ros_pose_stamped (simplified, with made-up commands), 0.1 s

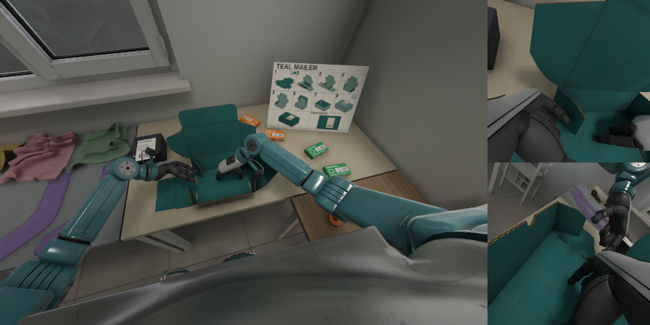R 459 -29 16, 1 1 -100, 14 99 1, 53, tips 16 0 124, 15 92 126, 6 44 69. L 469 105 74, -33 -82 -47, -82 0 57, 48, tips 15 -3 124, 15 -89 125, 7 -44 74. Base. Head -13 56. Camera 121 -16 617, 55 -12 -82, -22 -98 0
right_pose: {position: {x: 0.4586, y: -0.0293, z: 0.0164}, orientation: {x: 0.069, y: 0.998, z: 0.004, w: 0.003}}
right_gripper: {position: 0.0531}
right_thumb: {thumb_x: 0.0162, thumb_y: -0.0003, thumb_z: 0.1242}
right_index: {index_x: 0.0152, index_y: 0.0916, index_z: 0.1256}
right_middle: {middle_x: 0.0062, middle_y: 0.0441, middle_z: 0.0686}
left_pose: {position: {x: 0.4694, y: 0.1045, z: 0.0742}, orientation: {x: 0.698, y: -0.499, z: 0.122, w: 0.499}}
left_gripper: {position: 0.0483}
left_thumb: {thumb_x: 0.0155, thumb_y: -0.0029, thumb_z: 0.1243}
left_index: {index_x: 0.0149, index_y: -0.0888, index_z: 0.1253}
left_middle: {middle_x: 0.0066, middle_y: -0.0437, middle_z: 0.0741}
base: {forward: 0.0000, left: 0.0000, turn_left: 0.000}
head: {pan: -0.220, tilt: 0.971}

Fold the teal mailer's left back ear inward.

right_pose: {position: {x: 0.4572, y: -0.0322, z: 0.0052}, orientation: {x: 0.069, y: 0.998, z: -0.001, w: 0.000}}
right_gripper: {position: 0.0383}
right_thumb: {thumb_x: 0.0152, thumb_y: 0.0044, thumb_z: 0.1249}
right_index: {index_x: 0.0152, index_y: 0.0895, index_z: 0.1256}
right_middle: {middle_x: 0.0062, middle_y: 0.0441, middle_z: 0.0696}
left_pose: {position: {x: 0.4784, y: 0.0851, z: 0.0632}, orientation: {x: 0.698, y: -0.499, z: 0.121, w: 0.499}}
left_gripper: {position: 0.0484}
left_thumb: {thumb_x: 0.0156, thumb_y: -0.0033, thumb_z: 0.1246}
left_index: {index_x: 0.0158, index_y: -0.0885, index_z: 0.1253}
left_middle: {middle_x: 0.0066, middle_y: -0.0438, middle_z: 0.0742}
base: {forward: 0.0001, left: 0.0000, turn_left: 0.000}
